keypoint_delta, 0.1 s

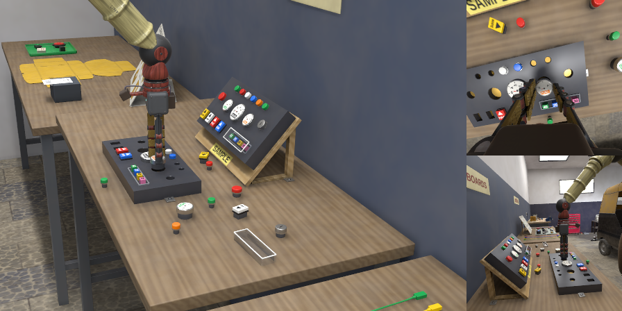R -189 603 1476, 0 100 0, 23 0 -97, 40. Camera 1545, 1 38 93, 100 -2 0

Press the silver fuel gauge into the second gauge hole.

R499506499511500464494499538
